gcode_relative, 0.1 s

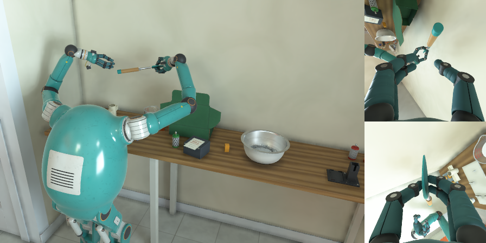R 656 -95 421, 47 79 -40, -36 -24 -90, 4, tips 0 -10 145, 12 11 146, -12 11 146. L 491 138 461, 57 -75 -35, 82 51 24, 36, tips 0 27 146, 12 -26 147, -12 -26 147. Base. Camera -1167 -846 1027, 85 27 -45, 32 -95 3

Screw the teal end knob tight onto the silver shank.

T1 G91 G1 X0.9 Y-10.9 Z0.4 A4.1 B1.8 C0.5 S0.0
T2 G91 G1 X0.8 Y-7.6 Z11.2 A-3.0 B4.9 C1.8 S36.3
